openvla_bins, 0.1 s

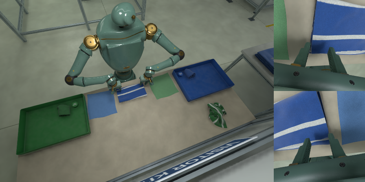R -177 -8 1152, 16 41 90, -96 28 4, 42. L 61 -68 1193, -24 48 85, -94 10 -32, 42. Base. Camera 1094, 4 -46 -89

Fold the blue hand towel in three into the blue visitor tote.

128 128 128 128 128 128 97 128 128 128 128 128 128 97 128 128 128
